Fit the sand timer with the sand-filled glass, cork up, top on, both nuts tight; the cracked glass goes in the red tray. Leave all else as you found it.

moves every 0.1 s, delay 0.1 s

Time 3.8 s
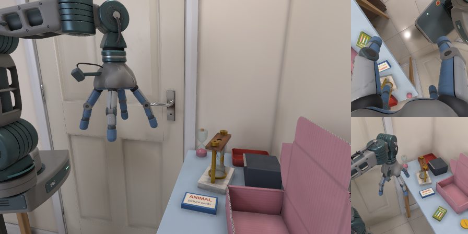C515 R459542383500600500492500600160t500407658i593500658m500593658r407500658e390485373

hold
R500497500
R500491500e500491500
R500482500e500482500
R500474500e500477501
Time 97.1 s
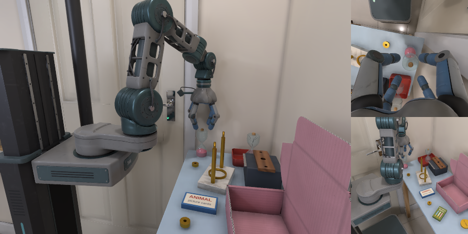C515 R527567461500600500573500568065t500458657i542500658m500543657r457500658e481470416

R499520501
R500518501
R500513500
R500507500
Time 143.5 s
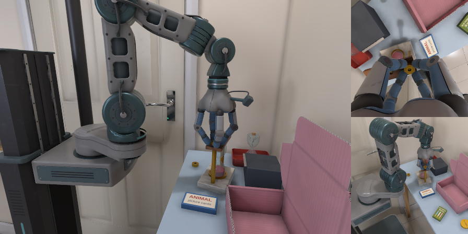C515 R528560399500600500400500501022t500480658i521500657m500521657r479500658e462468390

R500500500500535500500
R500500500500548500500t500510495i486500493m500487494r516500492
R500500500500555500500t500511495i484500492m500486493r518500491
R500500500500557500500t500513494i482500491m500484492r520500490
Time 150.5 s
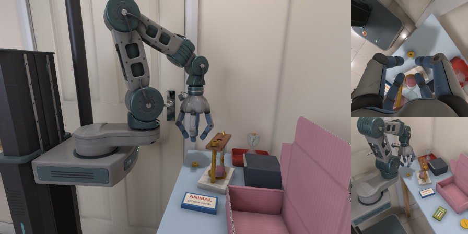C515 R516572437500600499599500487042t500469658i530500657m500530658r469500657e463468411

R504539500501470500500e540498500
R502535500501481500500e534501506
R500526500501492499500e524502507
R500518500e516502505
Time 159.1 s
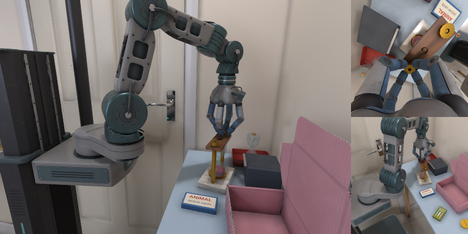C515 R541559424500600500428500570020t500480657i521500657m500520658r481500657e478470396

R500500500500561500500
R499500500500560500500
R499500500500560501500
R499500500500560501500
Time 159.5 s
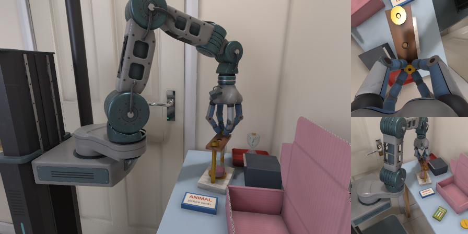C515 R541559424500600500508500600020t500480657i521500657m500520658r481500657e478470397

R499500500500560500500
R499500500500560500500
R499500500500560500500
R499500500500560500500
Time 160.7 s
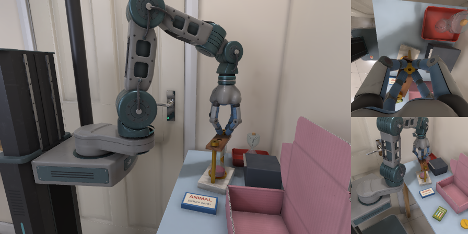C515 R541559423500600500541500409020t500480657i521500657m500520658r481500657e477468403

R501500500500560500500
R501500500500561499500
R501500500500561499500
R501500500500560500500t500509496i487501494r514501493
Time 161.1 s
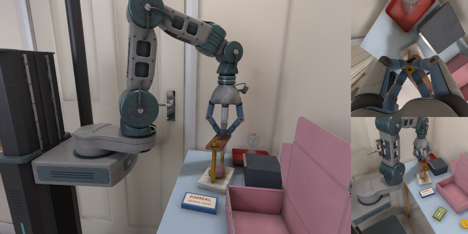C515 R541559424500600500456500410020t500480657i521500657m500520658r481500657e476468406

R501500500500557500500
R501500500500544500500
R501500500500529499500
R501500499500520500500i487501494m500482491r514501493
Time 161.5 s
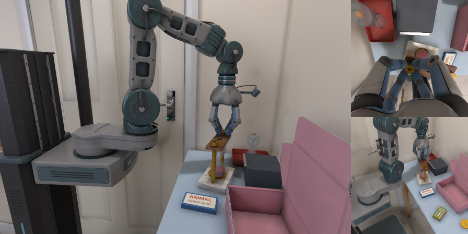C515 R541559424500600500411500455020t500480657i521500657m500520658r481500657e475468409

R501500499500518500500i487501494r514501493e498499512
R501500499500518500500i487501494r514501493e496499528
R501500500499518500500i487501494r514501493e495499539
R500500500499517500500i487501494r514501493e497500541
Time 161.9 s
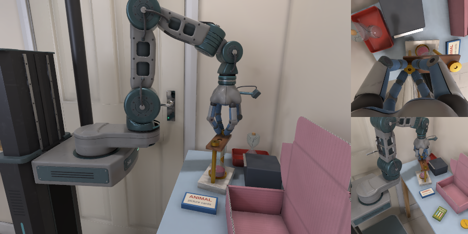C515 R541559424500600501403500477020t500480657i521500657m500520658r481500657e475468414

R501500500499515500500i487501494r514501493e499500537
R501500500499514500500i487501494r514501493e501501534
R501500500500513500500i487501494r514501493e502502532
R501499500500513500500i487501494r514501493e503504532
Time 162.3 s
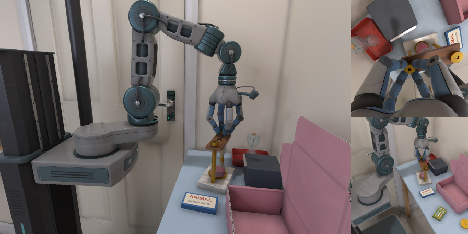C515 R541560424500600501400500499020t500480657i521500657m500520658r481500657e474468430

R500500499499510499500i487501494r514501493e502504525
Ri487501494r514501493
Ri487501494r514501493
Ri487501494r514501493
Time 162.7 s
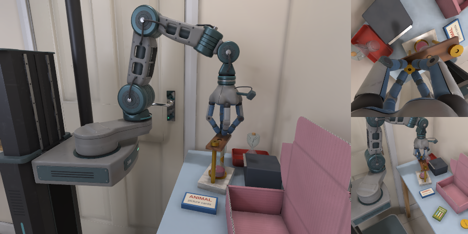C515 R541560424500600500401500510020t500480657i521500657m500520658r481500657e475469439

Ri487501494r514501493
R500500499500500500500t500507497i490501495m500487493r511501495
Rt500502499i497500498m500495498r504500498
Rt500499500i501500500m500501500r499500500
Rt500497500i503500500m500503500r497500500
Rt500495500i505500500m500505500r495500500
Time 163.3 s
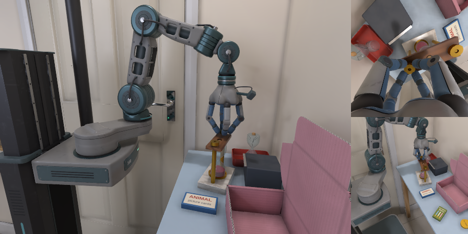C515 R541559424500600500401500510023t500478658i522500657m500521658r479500657e475469439

Rt500492500i508500501m500509500r491500500
Rt500494500i505500501m500507500
Rt500497500r496500500
R500500500500498500500m500501500
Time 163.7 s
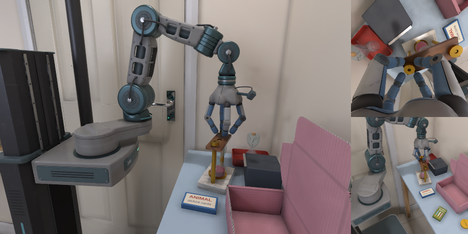C515 R541560423500600500401500510039t500471658i529500658m500529658r471500657e475469439

R500500500500487500500
R500500500500473500500
R500500500500457500500
R500500500500446500500
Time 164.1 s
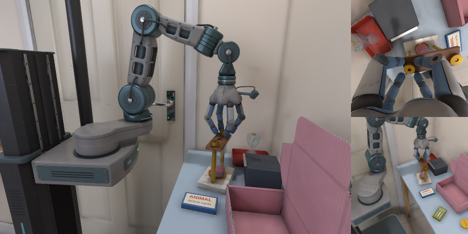C515 R541560424500600500403500474039t500471658i529500658m500529658r471500657e475469438

R500500500500441500500
R500499500500440500500
R500500500500439500500
R500500499500439500500
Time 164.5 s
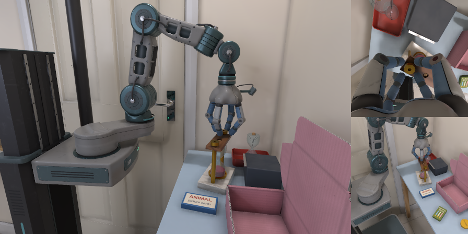C515 R541559424500600500448500415039t500471658i529500658m500529658r471500657e475468437

R500500499500440500500
R500500500500440500500
R500500500500440500500e500500496
R500500500500440500500
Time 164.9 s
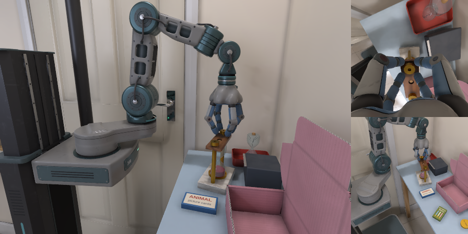C515 R541559424500600500533500406039t500471658i529500658m500529658r471500657e474468434

R500500500500440500500
R500500499500440500500
R500500499500440500500
R500500500500440500500
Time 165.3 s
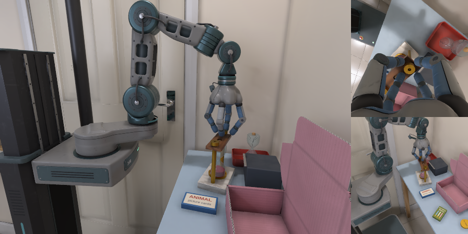C515 R541560423501600500597500475039t500471658i529500658m500529658r471500657e474468430

R500500500500440500500
R500500500500440500500
R500500500499440500500
R500500500499440500500
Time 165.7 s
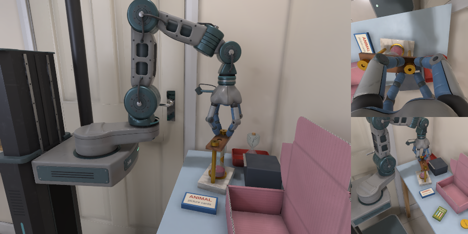C515 R541560423501600500587499549039t500471658i529500658m500529658r471500657e474468427

R500500500500440500500
R500499500500440501500
R500499499500440500500
R500500500500440500500e501500491
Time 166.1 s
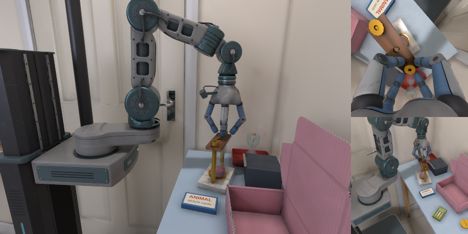C515 R541559423500600500507500600039t500471658i529500658m500529658r471500657e474468420

R500500500500440500500
R500500500500440500500
R500500499500440500500
R500500499500440500500
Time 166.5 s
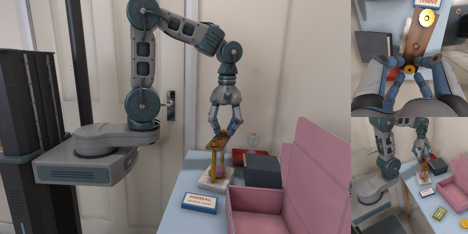C515 R541559423500600500428500569039t500471658i529500658m500529658r471500657e475468415

R500500500500440500500
R500500500500443500500
R500500500500459500500
R500500500501476500500e502500486
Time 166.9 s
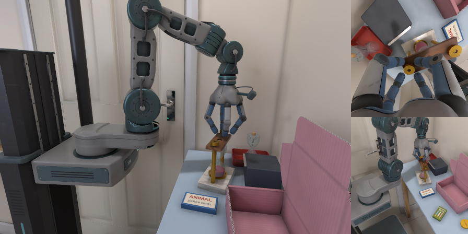C515 R541559423500600500400500504039t500471658i529500658m500529658r471500657e475468411

R501500500501485500500e504501476
R501500498500487499500e507503469
R499500499500488500500e506504471
R498500501501492500500
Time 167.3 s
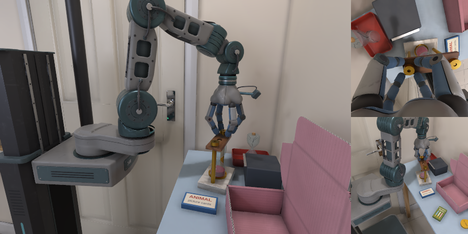C515 R541560423500600499402500478039t500471658i529500658m500529658r471500657e478469400

R499500502
hold
hold
Rt500501500i498500500m500498500r501500500
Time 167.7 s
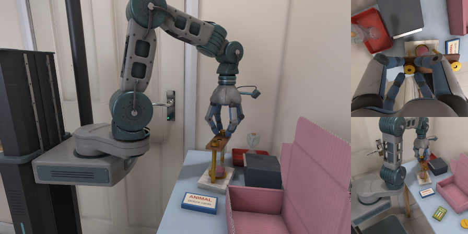C515 R541560423500600500403500476039t500471658i529500658m500529658r471500657e478469399

Rt500505500i495500500m500494500r505500500
Ri495500500
Rt500505500i495500500m500494500r505500500
Rt500505500i495500500m500494500r505500500
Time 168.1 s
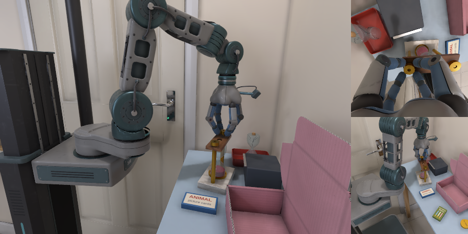C515 R541560423500600500403500476029t500476658i524500658m500524658r475500657e478469399

Rt500505500i495500500m500494500r505500500
Rt500505500i494500500m500499500r501500500
Rt500501499i498500499m500497498r502500499
Rt500506497i492500496m500489495r509500496
Rt500509495i487500493m500483492r515500493
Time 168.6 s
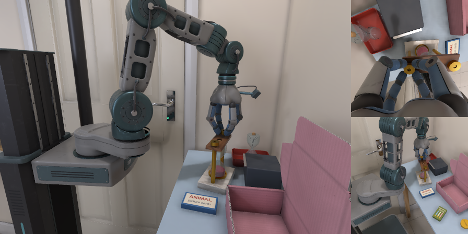C515 R541559423500600500403500476024t500479658i521500658m500522659r477500658e478469399

Rm500484493
R500499500500509500500m500485493
R500499500500522500500
R500499500500537500500
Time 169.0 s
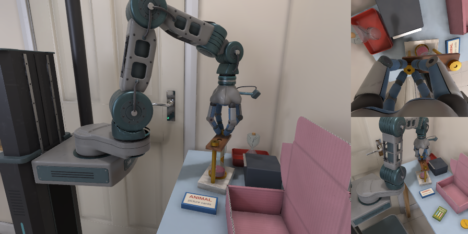C515 R541560423500600500401500485021t500480657i519500657m500520658r479500657e478469399

R500499500500550500500t500509496i486500493m500484492r515500493
R500499500500557500500t500510495i484500492m500482491r516500492
R500499500500560500500t500512495i483500491m500480490r518500491
R501499499500561500500
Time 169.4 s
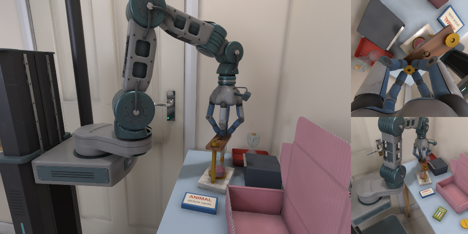C515 R541560423500600500416500554021t500480657i519500657m500520658r479500657e477468401

R501499499500561500500
R501499499500560500500e500500503
R500499499500560500500
R500499499500560500500
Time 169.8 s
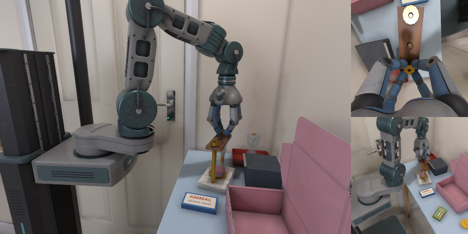C515 R541560423500600500488500599021t500480657i519500657m500520658r479500657e477468403

R500499499500561501500
R500499499500561501500
R500500499500561501500
R499500499500560500500
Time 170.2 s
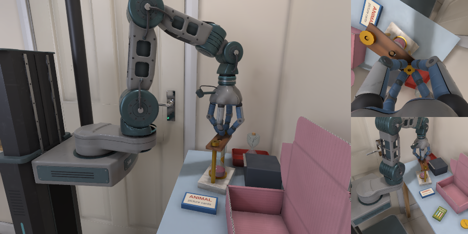C515 R541560424500600500561500579021t500480657i519500657m500520658r479500657e476468405

R499499498500560500500
R499499498500560500500
R499500498500561501500
R499500499500561501500
